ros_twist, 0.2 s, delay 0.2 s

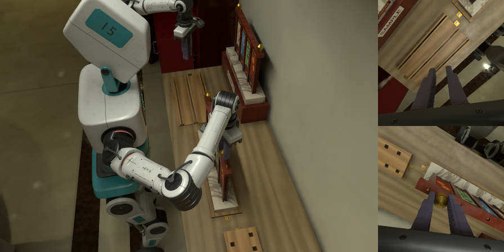R 401 -241 1098, -1 1 -100, -29 96 1, 27. L 385 339 1112, 0 1 -100, -65 -76 0, 22. Base. Camera 197 -879 2029, 9 65 -76, 98 -20 -6

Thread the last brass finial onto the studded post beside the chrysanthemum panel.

right_twist: {linear: {x: 0.025, y: -0.024, z: -0.015}, angular: {x: -0.01, y: -0.01, z: 0.07}}
right_gripper: {position: 0.000}
left_twist: {linear: {x: 0.000, y: 0.000, z: 0.000}, angular: {x: 0.00, y: 0.00, z: 0.00}}
left_gripper: {position: 0.022}
cmd_vel: {linear: {x: 0.000, y: 0.000}, angular: {z: 0.00}}
